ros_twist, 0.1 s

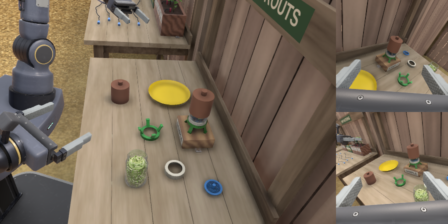R 409 -167 329, 30 94 -17, 93 -33 -17, 110. L 354 456 333, 85 -43 -29, -38 -90 23, 110. Camera 694 -566 764, -12 76 -63, 96 25 12

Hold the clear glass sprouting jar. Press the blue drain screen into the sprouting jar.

right_twist: {linear: {x: 0.038, y: 0.042, z: -0.033}, angular: {x: -0.06, y: 0.00, z: -0.04}}
right_gripper: {position: 0.110}
left_twist: {linear: {x: 0.161, y: -0.159, z: 0.008}, angular: {x: 0.08, y: 0.01, z: 0.00}}
left_gripper: {position: 0.101}
